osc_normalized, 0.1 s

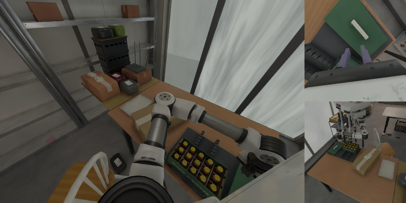R 208 -454 141, -19 -20 -96, -98 15 16, 32. Base. Head -21 41. Camera 249 -30 669, 70 -26 -66, -35 -94 0

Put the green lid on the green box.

[-0.047, -0.050, -0.009, 0.056, -0.024, 0.103, 0.42, 0.000, 0.000, 0.000, 0.000, 0.000]
